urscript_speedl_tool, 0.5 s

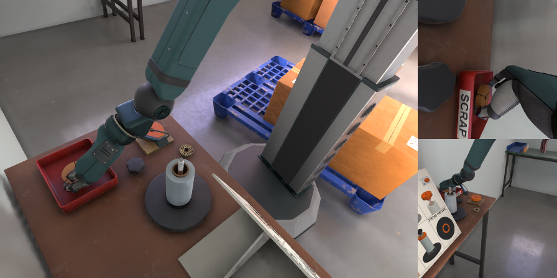R -221 501 302, -65 74 19, -29 -2 -96, 33, tips 15 13 124, 15 79 125, 6 45 63. Camera 1329, 9 76 65, 99 -12 0

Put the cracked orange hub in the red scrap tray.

speedl(in_tool([-0.017, -0.001, -0.021, 0.00, 0.00, 0.00]), a=5)
rq_move(136)
set_thumb([-0.003, -0.058, 0.005])
set_index([-0.003, 0.058, 0.006])
set_middle([0.000, -0.001, 0.005])
